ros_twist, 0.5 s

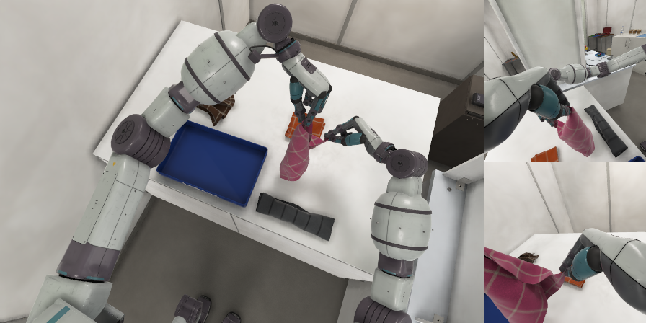R 889 -133 1004, -21 75 -62, 95 30 3, 0, tips 11 56 151, 27 59 153, 9 56 78. L 808 -43 1185, -36 -18 -92, -1 98 -19, 0, tips 20 -51 154, 25 -68 156, 9 -56 78. Base. Camera 404 -83 1847, 30 20 -93, 45 -89 -4

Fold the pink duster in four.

right_twist: {linear: {x: 0.018, y: -0.060, z: 0.053}, angular: {x: -0.25, y: -0.13, z: 0.05}}
right_gripper: {position: 0.000}
right_thumb: {thumb_x: 0.000, thumb_y: -0.002, thumb_z: 0.001}
right_index: {index_x: 0.000, index_y: 0.003, index_z: 0.001}
right_middle: {middle_x: 0.000, middle_y: 0.000, middle_z: 0.000}
left_twist: {linear: {x: -0.016, y: -0.009, z: -0.040}, angular: {x: 0.01, y: -0.03, z: 0.11}}
left_gripper: {position: 0.000}
left_thumb: {thumb_x: -0.002, thumb_y: 0.003, thumb_z: 0.002}
left_index: {index_x: -0.001, index_y: 0.000, index_z: 0.002}
left_middle: {middle_x: 0.000, middle_y: 0.000, middle_z: 0.000}
cmd_vel: {linear: {x: 0.000, y: 0.000}, angular: {z: 0.000}}
